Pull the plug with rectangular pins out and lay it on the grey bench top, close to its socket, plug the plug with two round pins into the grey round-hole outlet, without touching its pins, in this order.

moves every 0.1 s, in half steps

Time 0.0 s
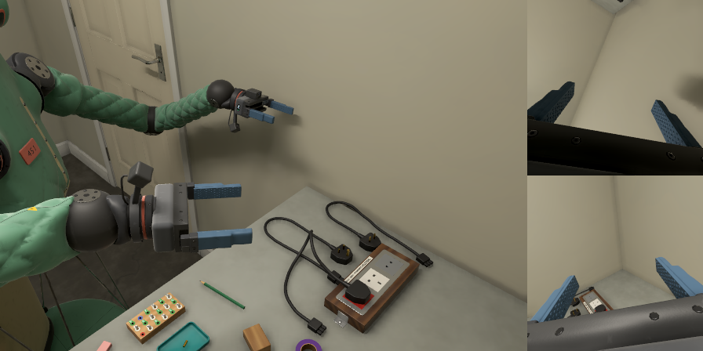C536 R493601376598507516517490402110e336582294 L514644530585507448549521584110e388702634

R497496502500500500464 L497498502500500500460
R502498506503500500500 L499498498497500502460
R510504510505502504500 L500498493495500506460
R523510517510504507500 L501502484491498514460
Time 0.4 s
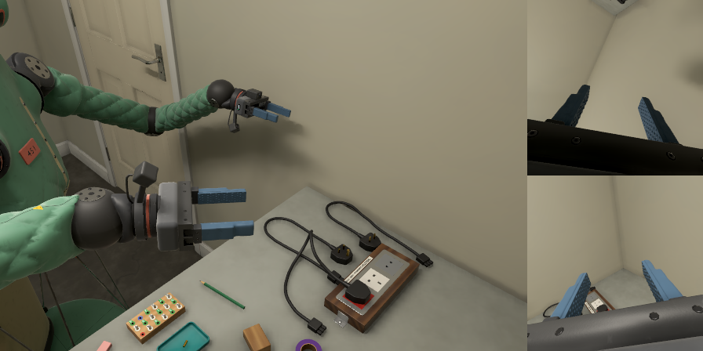C536 R494602377598508516517492402074e339583294 L514644530585508448549524584070e388703633

R537514525518508511500 L503504478485498524470
R538514527518508511500 L505504476484498522500
R528508521512506509500 L504500482488498517500
R519502518509504508500 L499498486491500514500e521510474
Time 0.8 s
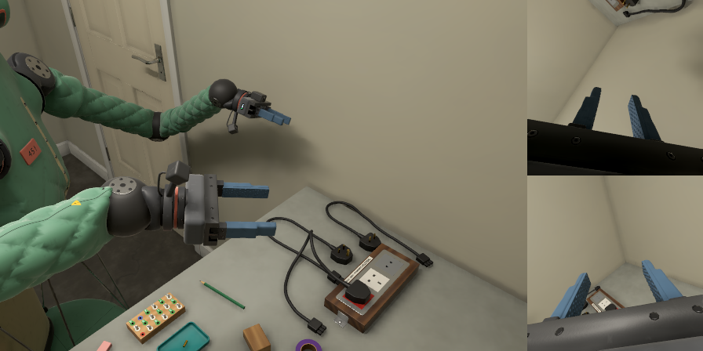C536 R503606382598515512511506401074e353591292 L515645524584517448542541581040e394705627

R513500518509504508500 L497498490491500512500e517508477
R516502518509506506500 L499500488491498512500e517506477
R519504516509506506500e572616493 L502502489492498513500e519504478
R520506513508506507500e576654498 L502502486492500513500
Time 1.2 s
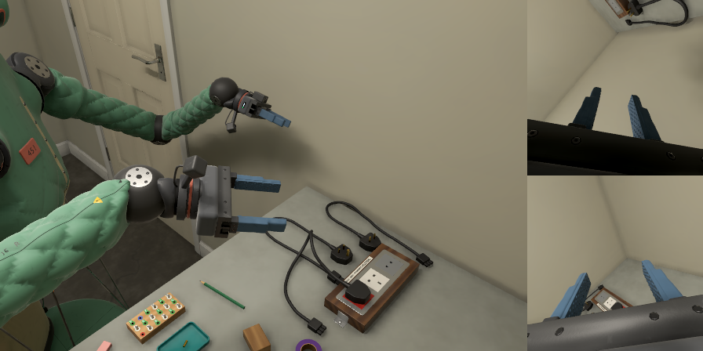C536 R507607386598520509507513401074e364604291 L516646521582521447537550578040e397706623

R517506510508506507500e583676507 L502500486491500512500
R516506511508506507500 L502500489491498512500
R514502515508504507500 L500500490493498510500
R514502519506504508500e579614535 L498500491493498510500
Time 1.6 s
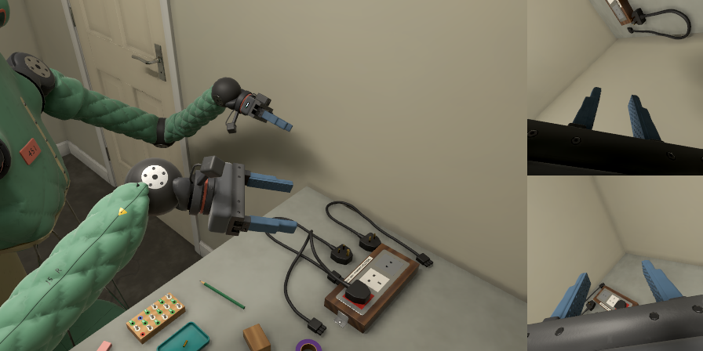C536 R512609388597525507502519402074e380635294 L517647518581525447532557575040e400707619

R516500518505506506500 L498498491493498510500
R516502518506506505500 L500500490491498512500
R516502515508506507500 L502498489491498512500
R516502515506506508500 L500498487493498510500
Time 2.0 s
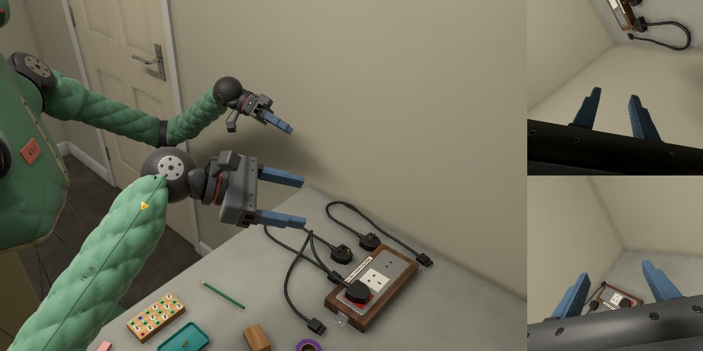C536 R516610392595530504497524403074e393648301 L517647516579529446525565572040e402708615

R528510521508512514500 L504502482489496518500
R547522535513518523500 L508504471480492530500e537512442
R558534547513522528500 L514506462475490539500e544514426
R557548549512524529500 L516510458473486543500e546510422
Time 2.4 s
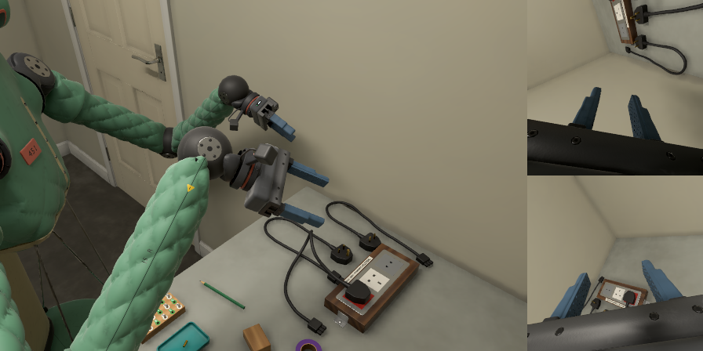C536 R527617399588547495479530407074e414659315 L520649509574539446503579562040e409710605

R551560547509524531500 L515508456471484545500e544508419
R544568542506522531500 L515508456473482543500e541506419
R539576538503522528500 L519510458473480543500e538504418
R533582533501520524500 L521516462474478542500e534504419
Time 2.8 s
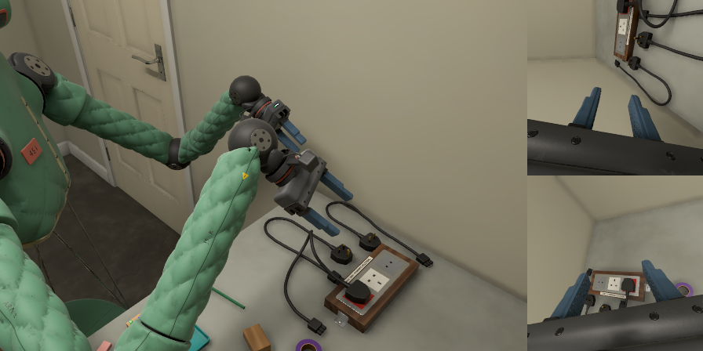C536 R537633408574565483457526414074e432666332 L525652499567551446468585541040e418711588

R530590533499518526500 L524520462474476542500
R527592529499518526500 L528522464474474542500
R525592526498516524500 L529526468476472541500
R522592526497514522500 L531530471476472541500
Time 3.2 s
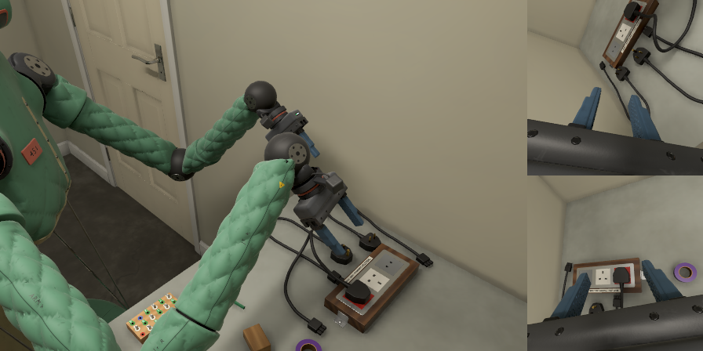C536 R544655414557578474442516420074e440672343 L532658491559561448436575516040e423712572

R521594527497512522500 L535534471476470541500e518500418
R518588524497512520500 L537536472477468540500e517498420
R516584521496512518500 L539542473477466540500e515496424
R513568518496510515500 L540546477479466538500e512494430
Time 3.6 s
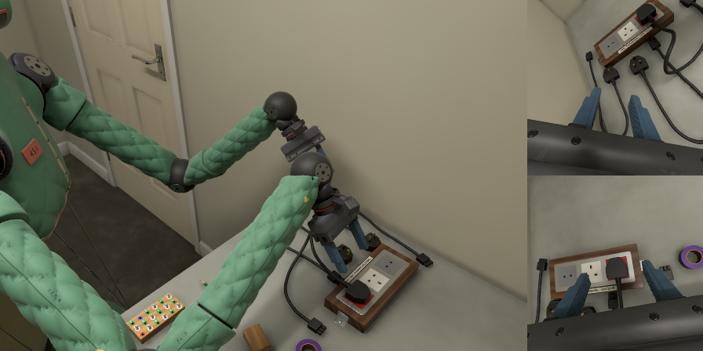C536 R549674418543584467434504425074e444677353 L541668485551569450416552486040e426712555

R509552516500506513500 L541550479479466538500e511492432
R506534511499504508500 L546552481481464537500
R503518508498504504500 L546554481481462534500
R499506506 L546556481483462533500
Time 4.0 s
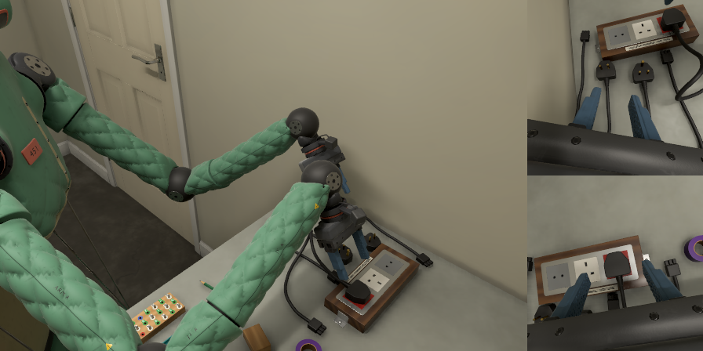C536 R550682420536586465431500428074e446680357 L551681480544575452413523456040e428711541

L541552484485466529500
L536544488487470525500
L527534492489478518500
L519524496492484513500
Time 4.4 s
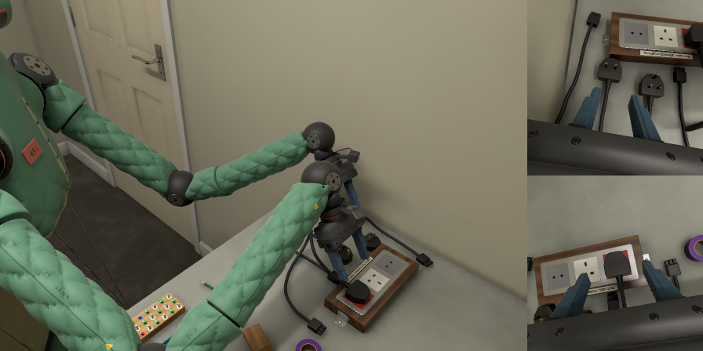C536 R550682420536586465431500428074e446680358 L559690477540578452421502438040e430708533

L512514499496490508500
hold
hold
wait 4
R498494504 L497494502
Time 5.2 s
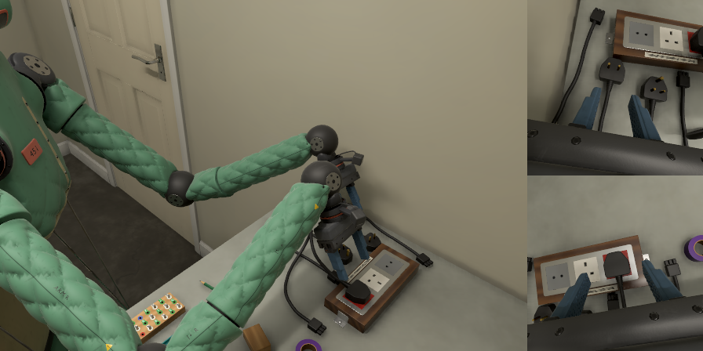C536 R550682420536586465431500428074e446680357 L560692477539579453423500436040e430708531

R496492505 L495492504
hold
hold
hold
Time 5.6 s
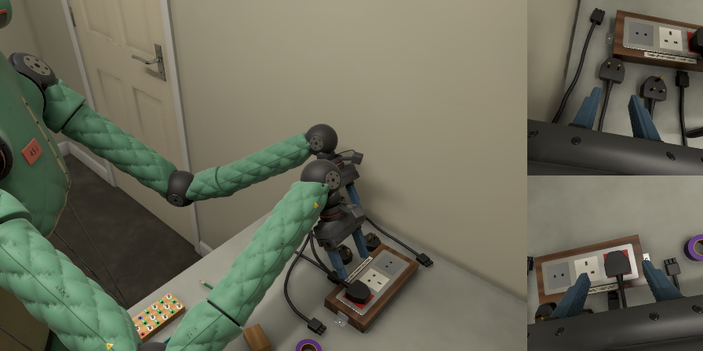C536 R550681421537586465431500427074e446680358 L560691477539579453423500436040e430708531

R502510496500500500496
R505528494
R510546490e492524509
R513554488
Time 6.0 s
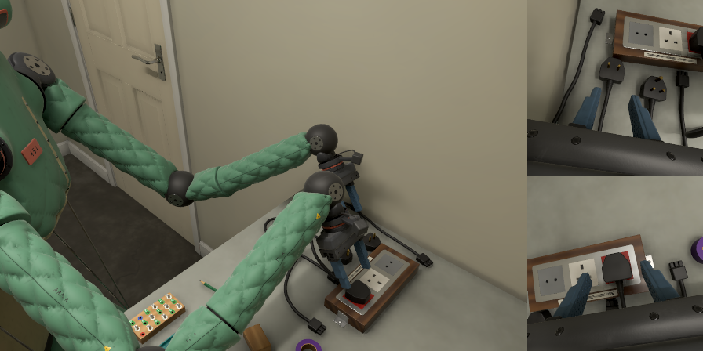C536 R552689419536587465431500428070e445682357 L560691477539579453423500436040e430708531

R511554492
R505544494501502502500
R500528500
R498522501500500500500
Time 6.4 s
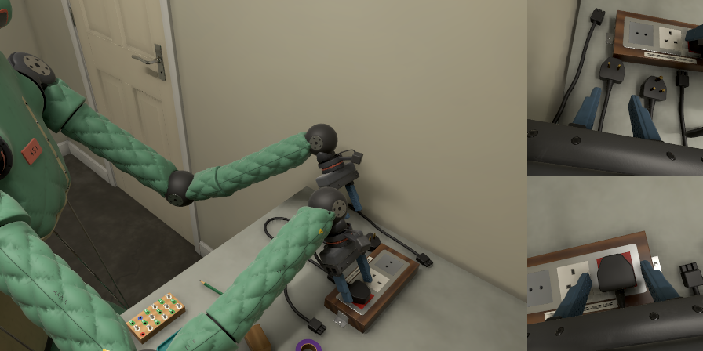C536 R554698418535587465431500428070e442686357 L560691477540579453423500436040e430708531

hold
R497502500
hold
R497498500500500500460 L498496501
R497498500500500500460
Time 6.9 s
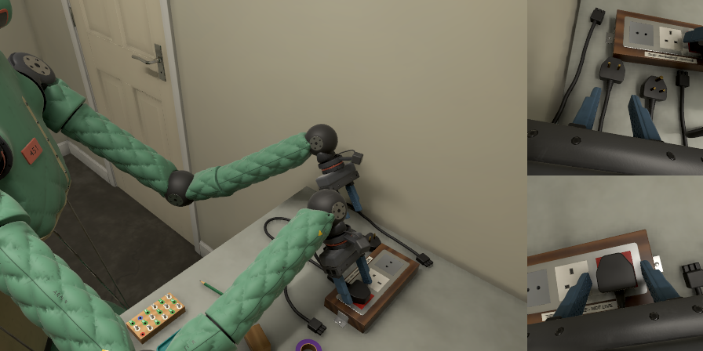C536 R554699417536587466431500428070e442686357 L560691477539579453423500436040e430708531

R496498501500500500460
R497498502500500500460
R497498502500500500490
R497498502500500500490
R497498502500500500490 L498496501
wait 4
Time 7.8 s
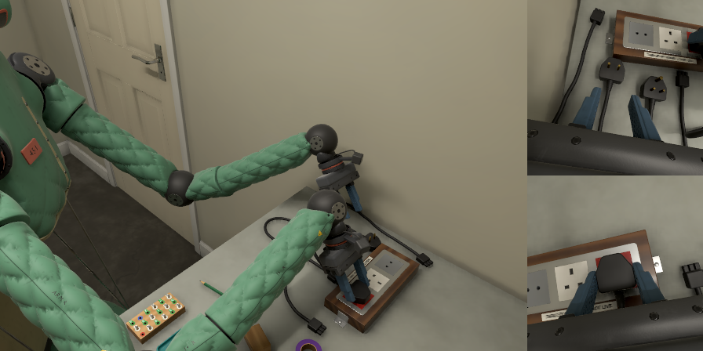C536 R554699417536587466431500428049e442686357 L560691477539579453423500436040e430707531

R497494500
R497490500
R497482502
R497474502
R497466502
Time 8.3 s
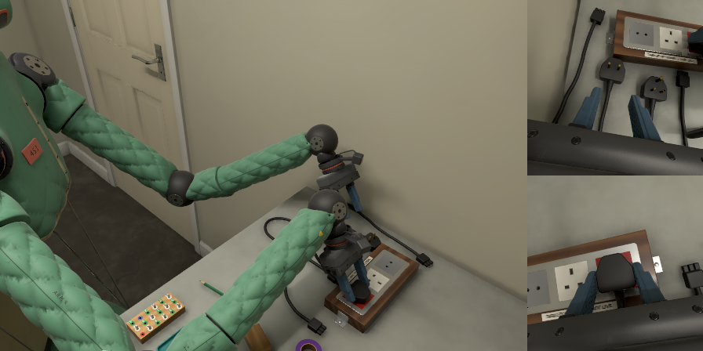C536 R554699417535587466431500428049e442686357 L560691477539579453423500436040e430708531

R497456502
R497448502
R497448502
R497460502
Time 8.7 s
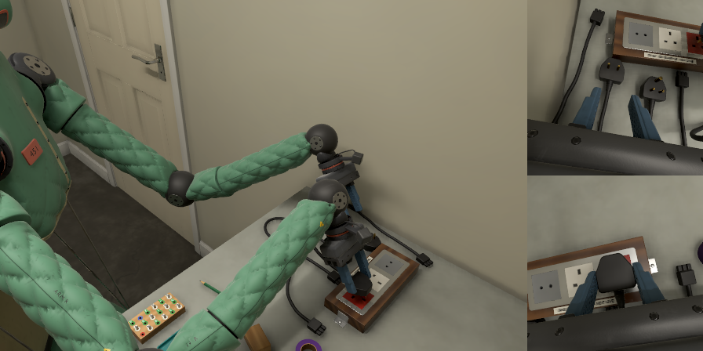C536 R554691417536587466431500428049e444683357 L560691477540579453423500436040e430708531

R498470501
R498480501
hold
hold
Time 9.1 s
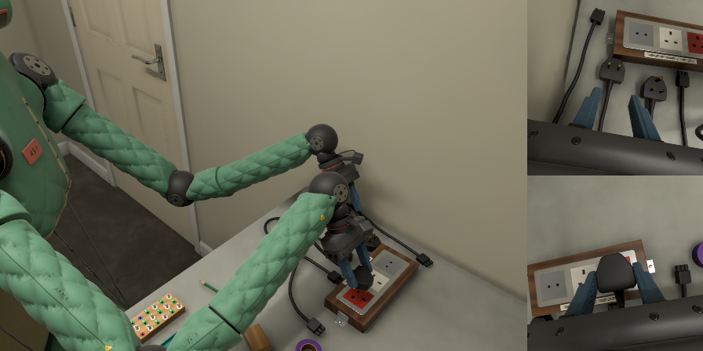C536 R554687417536587466431500428049e445681357 L560691477539579453423500436040e430708531

hold
R482498509
R462500516
R438502524
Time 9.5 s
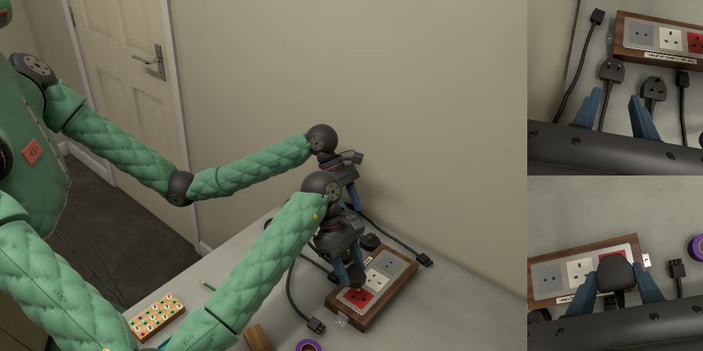C536 R548688419536587466431500428049e444682356 L560691477539579453423500436040e430708531

R419504532
R409504536e483500475
R409508536e490466457
R428516527e496456458
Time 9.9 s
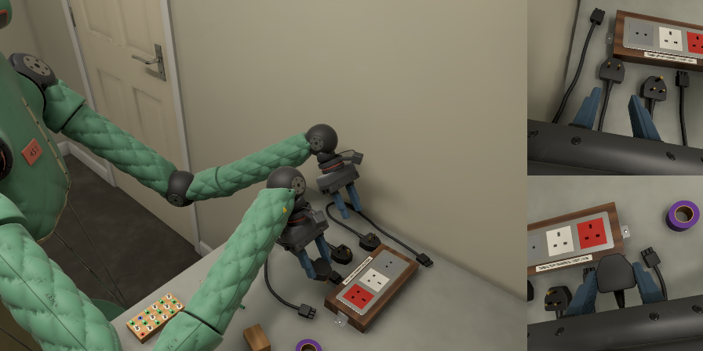C536 R532689426537586465431500428049e440681350 L560691477539579453423500436040e430708531

R443528521e496460465
R467542513e497472477
R488546507e496494491
R497538502
